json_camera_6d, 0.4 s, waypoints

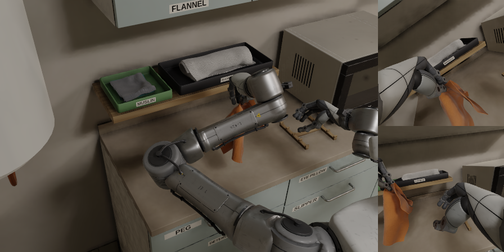R 370 -13 1291, -72 44 54, 2 -76 65, 40, tips 14 22 134, 25 79 136, 6 79 135, -12 79 132. L 172 -85 1265, -3 56 83, 37 77 -51, 0, tips 18 -45 133, 27 -56 136, 9 -54 136, -11 -51 132. Base. Camera 996, -1 -80 -61
{"right": {"position": [0.370, -0.013, 1.291], "rotation": [-0.695, -0.477, -0.539, 0.023, -0.763, 0.646], "gripper": 0.040, "thumb": [0.014, 0.022, 0.134], "index": [0.025, 0.079, 0.136], "middle": [0.006, 0.079, 0.135], "ring": [-0.012, 0.079, 0.132]}, "left": {"position": [0.172, -0.085, 1.265], "rotation": [0.928, -0.289, 0.235, 0.371, 0.774, -0.512], "gripper": 0.000, "thumb": [0.018, -0.045, 0.133], "index": [0.027, -0.056, 0.136], "middle": [0.009, -0.054, 0.136], "ring": [-0.011, -0.051, 0.132]}, "base": [0.000, 0.000, 0.000]}

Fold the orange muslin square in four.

{"right": {"position": [0.338, -0.004, 1.279], "rotation": [-0.610, -0.618, -0.495, 0.228, -0.736, 0.637], "gripper": 0.041, "thumb": [0.014, 0.023, 0.134], "index": [0.025, 0.078, 0.136], "middle": [0.006, 0.079, 0.135], "ring": [-0.012, 0.079, 0.132]}, "left": {"position": [0.172, -0.085, 1.265], "rotation": [0.928, -0.289, 0.235, 0.371, 0.775, -0.512], "gripper": 0.000, "thumb": [0.023, -0.083, 0.113], "index": [0.018, -0.030, 0.123], "middle": [0.005, -0.040, 0.128], "ring": [-0.011, -0.051, 0.132]}, "base": [0.000, 0.000, 0.000]}
